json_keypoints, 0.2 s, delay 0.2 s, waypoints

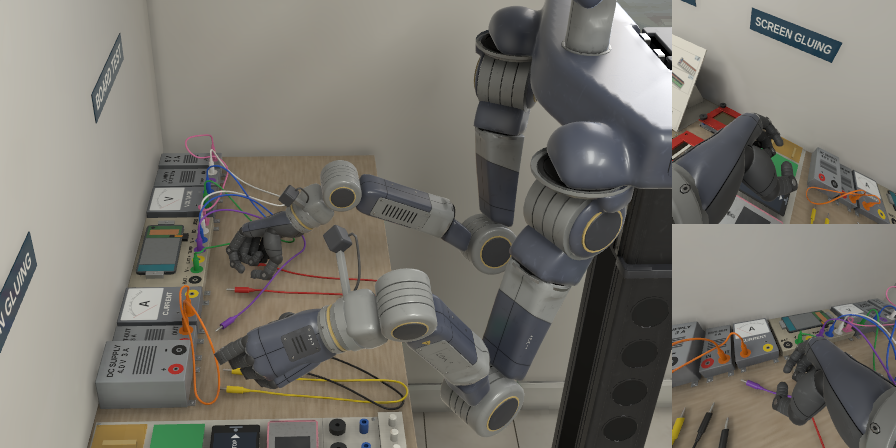R 536 -80 65, 32 44 -84, 80 -61 -1, 6, tips 17 32 106, 18 62 107, 6 43 74, -10 40 66, -22 39 59. L 513 296 243, 50 -63 -59, -79 -62 0, 14, tips 17 -27 106, 17 -68 108, 6 -44 74, -10 -40 66, -21 -39 60. Base. Camera 430 1170 999, -3 -83 -55, -100 3 1
{"right": {"points": [497.7, -132.8, 166.3, 525.8, -72.4, 65.6, 546.6, -88.2, 65.3], "thumb": [17.2, 31.6, 106.1], "index": [17.9, 62.1, 107.4], "middle": [6.4, 43.4, 74.2], "ring": [-9.8, 40.2, 65.8], "little": [-21.5, 39.3, 59.4]}, "left": {"points": [453.7, 371.9, 314.2, 500.0, 285.2, 243.3, 526.9, 306.5, 243.2], "thumb": [17.1, -26.5, 106.4], "index": [17.3, -67.8, 107.8], "middle": [6.4, -43.8, 74.3], "ring": [-9.9, -39.9, 66.1], "little": [-21.4, -38.8, 59.7]}, "base": [0.0, 0.0, 0.000]}

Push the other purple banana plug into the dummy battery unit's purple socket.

{"right": {"points": [492.7, -131.8, 155.8, 523.8, -68.6, 57.8, 544.3, -84.8, 57.3], "thumb": [17.4, 32.1, 106.1], "index": [17.5, 62.2, 107.5], "middle": [6.6, 43.4, 73.4], "ring": [-9.8, 40.2, 65.9], "little": [-20.8, 38.8, 59.2]}, "left": {"points": [454.1, 371.9, 314.0, 500.0, 284.9, 243.0, 527.7, 306.8, 242.9], "thumb": [16.4, -26.8, 106.6], "index": [17.6, -67.6, 107.5], "middle": [6.4, -43.8, 74.5], "ring": [-9.9, -40.0, 66.2], "little": [-21.2, -38.8, 59.7]}, "base": [0.0, 0.1, 0.000]}
